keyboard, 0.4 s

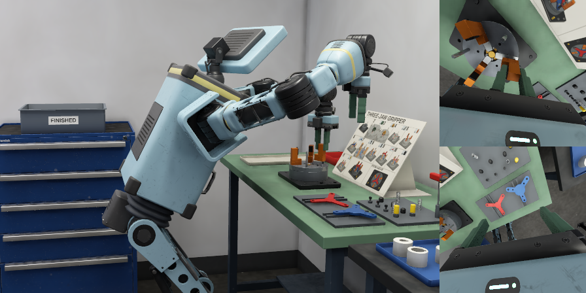R 415 178 1630, 1 100 0, -3 0 -100, 110. L 392 339 2035, 0 100 0, 68 0 -73, 25. Base. Camera 487, 0 17 99, 100 -1 0

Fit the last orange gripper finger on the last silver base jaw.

L> d2 f14 k1 x9
